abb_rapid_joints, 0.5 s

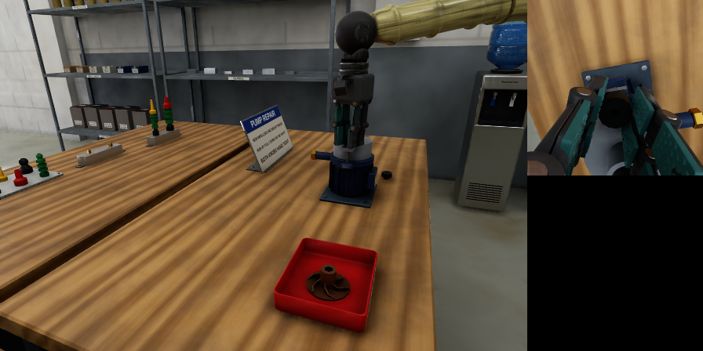R joints 149 45 38 103 -54 -80 149, 694 -312 174, 0 0 -100, 93 -37 0, 26. Torso joints 426. Camera 491 471 390, 46 -81 -36, -88 -48 -3
MoveAbsJ [148.6,45.0,38.4,103.2,-53.9,-80.4,148.7], vmax, fine, tool0;
g_MoveTo 26.4;
Set_torso [426.0];

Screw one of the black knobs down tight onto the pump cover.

MoveAbsJ [149.6,44.4,37.0,103.4,-53.4,-79.5,154.2], vmax, fine, tool0;
g_MoveTo 39.5;
